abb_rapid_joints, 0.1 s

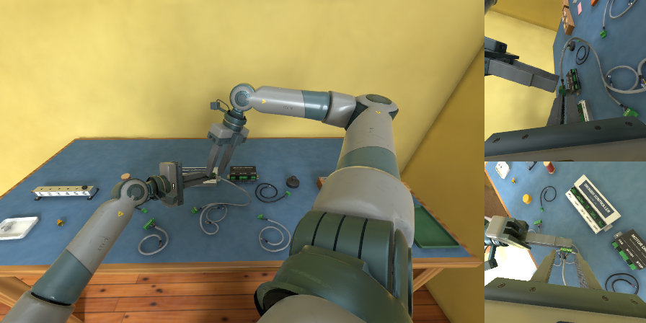R joints -23 93 30 117 -75 74 37, 498 -472 170, 21 33 -92, -13 -92 -36, 48. L joints 58 -15 -66 72 -97 43 -108, 529 -466 137, -12 -93 -36, -27 38 -89, 6. Torso joints 652. Camera 128 -100 597, 46 -66 -60, -82 -57 1
T_ROB_R: MoveAbsJ [-22.7,92.7,29.6,117.4,-74.8,74.3,37.0], vmax, fine, tool0;
T_ROB_R: g_MoveTo 47.9;
T_ROB_L: MoveAbsJ [58.4,-14.7,-66.2,71.6,-97.3,43.2,-107.5], vmax, fine, tool0;
T_ROB_L: g_MoveTo 5.8;
Set_torso [651.8];

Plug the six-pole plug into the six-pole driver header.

T_ROB_R: MoveAbsJ [-22.7,92.6,29.6,117.2,-74.8,74.4,36.8], vmax, fine, tool0;
T_ROB_L: MoveAbsJ [58.4,-14.7,-66.2,71.5,-97.2,43.1,-107.7], vmax, fine, tool0;
T_ROB_L: g_MoveTo 0.2;
